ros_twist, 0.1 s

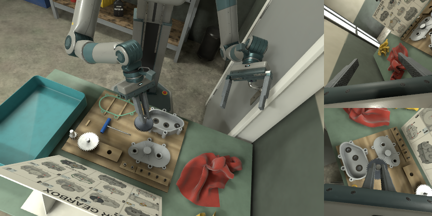R 626 -41 121, 37 30 -88, 63 -78 0, 16. L 643 289 268, 88 -32 -36, -48 -55 -68, 128. Base. Camera 1041 -102 757, -58 17 -79, 4 98 18

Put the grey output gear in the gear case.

right_twist: {linear: {x: -0.100, y: 0.120, z: -0.045}, angular: {x: -0.01, y: -0.01, z: 0.26}}
right_gripper: {position: 0.000}
left_twist: {linear: {x: 0.000, y: 0.000, z: 0.000}, angular: {x: 0.00, y: 0.00, z: 0.00}}
left_gripper: {position: 0.128}
cmd_vel: {linear: {x: 0.000, y: 0.000}, angular: {z: 0.00}}
